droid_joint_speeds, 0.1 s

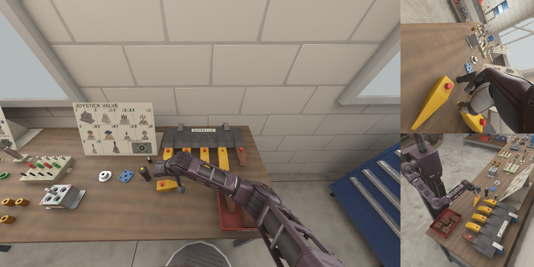R joints 46 -2 -76 95 42 -64 -26, 363 236 108, 33 8 -94, -25 97 0, 15, tips 12 20 105, 13 58 105, 5 37 62, -8 34 55, -18 33 50. Torso joints 787. Base. Camera 129 20 650, 68 17 -71, 25 -97 0

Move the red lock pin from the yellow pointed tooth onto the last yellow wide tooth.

[0.16, -0.11, -0.51, -0.23, -0.08, 0.42, 0.39, 0.81, 0.000, 0.000, 0.000, 0.000, 0.000, 0.000, 0.000, 0.000, 0.000, 0.000, 0.000, 0.000, 0.000, 0.000, 0.000, -0.006, 0.000, 0.000, 0.00]
